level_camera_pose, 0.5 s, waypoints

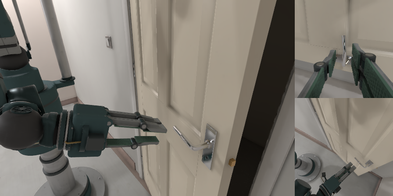R 0 300 380, 88 34 33, 32 -94 13, 38. Camera 1289, -2 45 89, 100 5 0
R500575345588534533532406513038

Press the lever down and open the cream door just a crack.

R495573343588534533532406513075
